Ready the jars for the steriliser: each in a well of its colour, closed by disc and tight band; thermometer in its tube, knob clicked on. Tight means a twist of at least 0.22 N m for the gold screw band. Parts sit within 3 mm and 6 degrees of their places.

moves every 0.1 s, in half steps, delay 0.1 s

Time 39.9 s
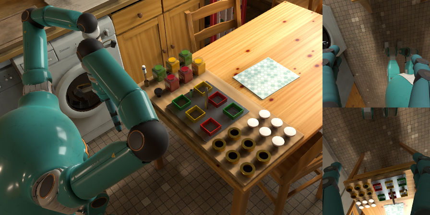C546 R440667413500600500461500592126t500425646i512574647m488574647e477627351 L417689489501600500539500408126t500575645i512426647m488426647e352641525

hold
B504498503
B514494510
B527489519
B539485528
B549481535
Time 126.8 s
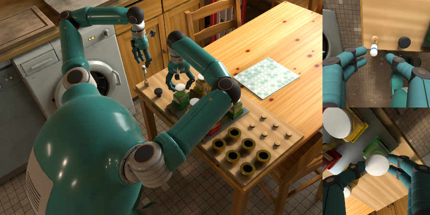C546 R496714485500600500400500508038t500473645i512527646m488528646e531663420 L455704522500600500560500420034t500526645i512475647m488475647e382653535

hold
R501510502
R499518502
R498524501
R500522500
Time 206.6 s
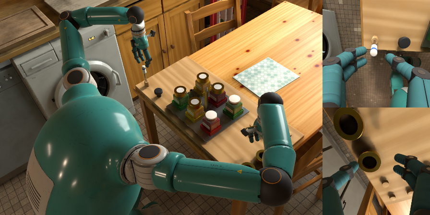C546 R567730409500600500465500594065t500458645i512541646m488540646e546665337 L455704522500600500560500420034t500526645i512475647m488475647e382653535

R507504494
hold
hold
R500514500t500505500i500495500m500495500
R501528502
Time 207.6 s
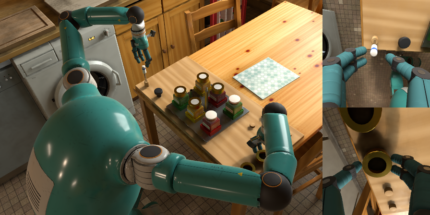C546 R569737408500600500458500591049t500466645i512533646m488533646e547667338 L455704522500600500560500420034t500526645i512475647m488475647e383653535

Rt500502500i500499500m500499500
Rt500508498i500494499m500494499
Rt500514497i500490498m500490498
R500496500t500515496i500488497m500488497
R500488500500496500500t500516496i500487497m500487497
R498470509500476500500
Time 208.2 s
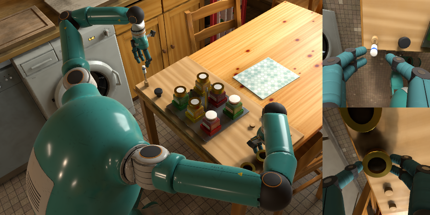C546 R569736408501600500457500590046t500468645i512532646m488531646e546667337 L455704522500600500560500420034t500526645i512475647m488475647e383653535

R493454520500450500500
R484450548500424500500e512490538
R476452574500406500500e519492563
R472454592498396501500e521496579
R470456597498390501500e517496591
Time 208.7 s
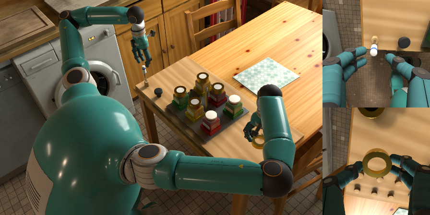C546 R564724422500600500409500541046t500468645i512532646m488531646e550665349 L455705522500600500560500420034t500526645i512475647m488475647e383653535

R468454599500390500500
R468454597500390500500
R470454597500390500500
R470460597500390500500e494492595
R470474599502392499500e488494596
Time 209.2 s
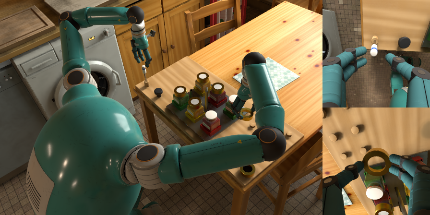C546 R556712449500600499418500443026t500480642i512523644m488523644e551664375 L455704522500600500560500420034t500526645i512475647m488475647e383653535

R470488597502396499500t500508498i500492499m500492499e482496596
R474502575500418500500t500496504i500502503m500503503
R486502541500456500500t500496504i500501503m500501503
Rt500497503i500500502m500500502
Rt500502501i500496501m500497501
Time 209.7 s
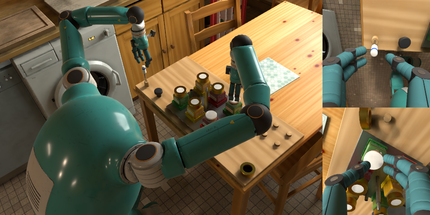C546 R551711465500600499463499407023t500480645i512520646m488520646e548664392 L455704522500600500560500420034t500526645i512475647m488475647e383653535

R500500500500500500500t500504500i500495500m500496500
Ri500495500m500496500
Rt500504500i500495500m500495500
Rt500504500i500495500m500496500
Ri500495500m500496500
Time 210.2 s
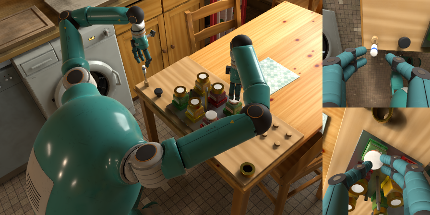C546 R551711465500600499463499407011t500486645i512513647m488514646e548664392 L455704522500600500560500420034t500526645i512475647m488475647e382653535

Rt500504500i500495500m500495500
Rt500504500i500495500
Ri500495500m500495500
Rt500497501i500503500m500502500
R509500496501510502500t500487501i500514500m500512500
